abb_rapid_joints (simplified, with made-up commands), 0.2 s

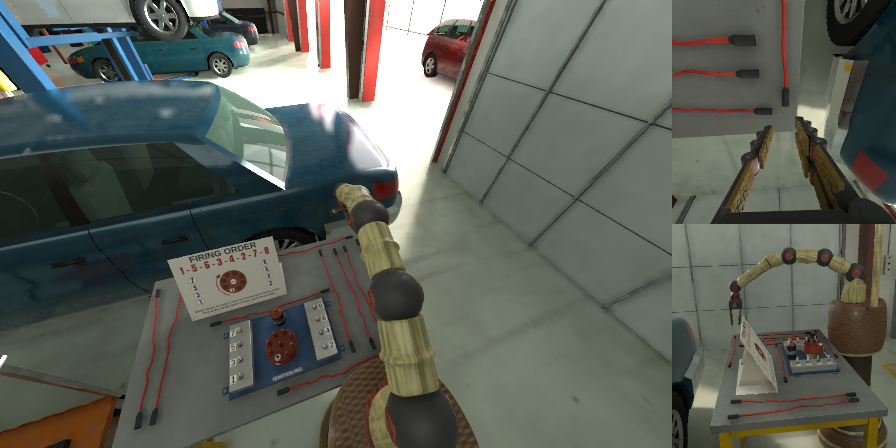R joints 9 62 13 47 -19 51 90, 850 -206 117, 9 -27 -96, 100 3 8, 36. Torso joints 387. Base. Camera 63 164 1013, 66 -22 -72, -32 -95 0
MoveAbsJ [9.4,62.0,12.9,47.2,-18.8,51.4,90.4], v10, fine, tool0;
g_MoveTo 36.1;
Set_torso [387.4];
Set_base [0.0,0.0,0.0];

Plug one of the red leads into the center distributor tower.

MoveAbsJ [9.1,64.3,12.1,44.7,-20.2,52.2,93.3], v60, fine, tool0;
Set_base [0.1,-0.1,0.0];
